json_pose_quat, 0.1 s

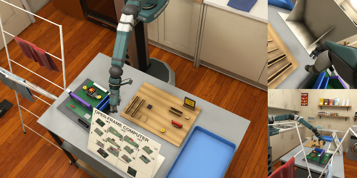R 286 -728 95, 0 0 -100, 27 -96 1, 35, tips 15 22 124, 21 72 125, 4 72 125. Base. Camera 966 -1329 1547, -38 43 -82, 83 55 -9
{"arm": {"position": [0.286, -0.728, 0.095], "rotation": [0.003, 0.990, 0.138, 0.002], "gripper": 0.035, "thumb": [0.015, 0.022, 0.124], "index": [0.021, 0.072, 0.125], "middle": [0.004, 0.072, 0.125]}, "base": [0.000, 0.000, 0.000]}

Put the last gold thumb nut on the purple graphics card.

{"arm": {"position": [0.329, -0.707, 0.074], "rotation": [0.003, 0.986, 0.168, 0.003], "thumb": [0.016, 0.021, 0.124]}}
